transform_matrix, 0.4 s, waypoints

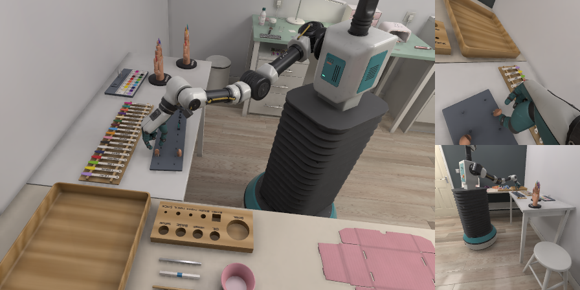R 758 -158 842, 0 0 -100, 100 0 0, 13, tips 15 27 124, 15 67 126, 6 43 74, -10 40 66, -21 39 60. Base. Camera 1004 558 1516, -44 -60 -66, -85 53 8
matrix: 0.002 1.000 -0.003 0.758 1.000 -0.002 -0.001 -0.158 -0.001 -0.003 -1.000 0.842; gripper: 0.013; thumb: 0.015 0.027 0.124; index: 0.015 0.067 0.126; middle: 0.006 0.043 0.074; ring: -0.010 0.040 0.066; little: -0.021 0.039 0.060
base: 0.000 0.000 0.000

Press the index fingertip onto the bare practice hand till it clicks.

matrix: 0.003 1.000 -0.002 0.757 1.000 -0.003 -0.001 -0.159 -0.001 -0.002 -1.000 0.838; thumb: 0.015 0.027 0.125; little: -0.021 0.040 0.059
